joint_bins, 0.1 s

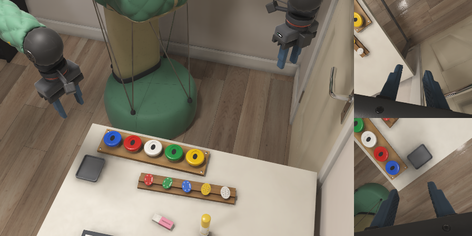R joints 0 113 3 107 115 -79 2, 625 -621 255, 9 8 -99, 25 -97 -5, 50. L joints 109 15 -92 74 106 -94 55, 874 -75 321, 5 -5 -100, 8 100 -5, 36. Torso joints 511. Camera 1371 -810 1101, -51 37 -78, 58 81 1

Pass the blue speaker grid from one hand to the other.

113 131 137 126 132 138 120 115 129 124 128 129 128 133 128 82 128
